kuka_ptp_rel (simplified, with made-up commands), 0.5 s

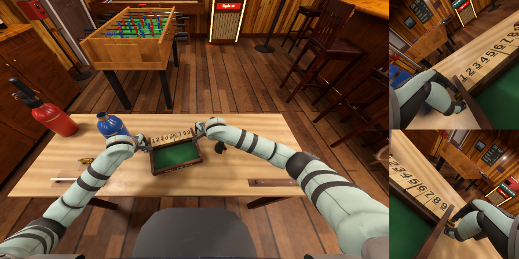R joints 50 30 -56 98 46 -76 80, 512 -15 36, 1 15 -99, 96 27 5, 4, tips 13 27 104, 13 50 105, 6 38 52. L joints 14 36 -21 123 44 -99 87, 442 229 35, 3 -15 -99, -96 -28 2, 15, tips 13 -19 104, 13 -57 105, 6 -37 56. Torso joints 244. Base. Head 0 46. Camera 137 1 581, 60 0 -80, 0 -100 0

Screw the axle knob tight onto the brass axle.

R: PTP_REL {A1 -14.28, A2 -0.36, A3 0.12, A4 4.61, A5 -45.53, A6 19.44, A7 6.91}
R: GRIP(0.5)
L: PTP_REL {A1 9.27, A2 -0.02, A3 3.16, A4 -10.98, A5 28.55, A6 -16.98, A7 5.66}
L: GRIP(16.3)
L: SET_middle({middle_x -1.0, middle_y 0.1, middle_z 4.7})
